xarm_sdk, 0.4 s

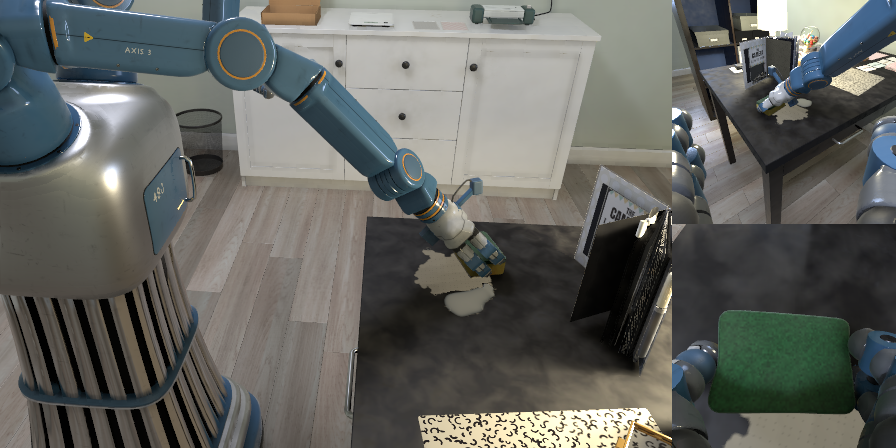R 729 7 793, 70 15 -70, 27 -96 7, 83, tips 0 -53 116, 15 52 118, -15 53 117. L 374 215 1011, 81 -57 -13, -57 -82 8, 115, tips 0 72 116, 15 -71 117, -15 -71 117. Camera 545 -844 1357, -7 85 -53, 100 8 0
right.set_servo_cartesian([729.2, 7.0, 793.1, 174.3, -45.3, 19.8])
right.set_gripper_position(613)
right.move_thumb(0.0, -52.7, 116.0)
right.move_index(15.4, 51.8, 117.7)
right.move_middle(-15.4, 53.4, 117.3)
left.set_servo_cartesian([373.7, 214.7, 1011.4, 146.6, -81.2, -1.5])
left.set_gripper_position(850)
left.move_thumb(0.0, 72.0, 115.6)
left.move_index(15.2, -70.7, 117.3)
left.move_middle(-15.2, -70.7, 117.3)

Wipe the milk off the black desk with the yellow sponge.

right.set_servo_cartesian([728.9, 7.1, 786.6, 172.5, -45.0, 21.1])
right.set_gripper_position(418)
right.move_thumb(0.0, -38.4, 115.1)
right.move_index(15.4, 39.9, 116.8)
right.move_middle(-15.3, 39.1, 117.3)
left.set_servo_cartesian([373.6, 214.7, 1011.5, 146.6, -81.2, -1.5])
